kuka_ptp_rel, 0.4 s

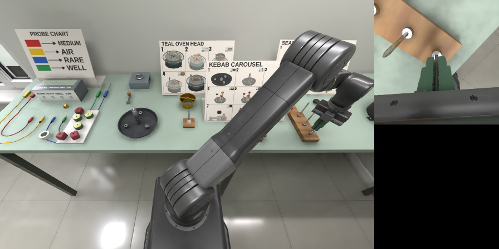R joints 57 57 51 0 71 -8, 366 -592 939, 0 0 -100, -76 -65 0, 5. Torso joints 469. Base. Head 0 50. Camera -91 -4 1506, 64 0 -77, 0 -100 0

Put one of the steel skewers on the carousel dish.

PTP_REL {A1 -3.84, A2 -9.06, A3 8.46, A4 -0.08, A5 0.53, A6 3.37}
GRIP(0.3)
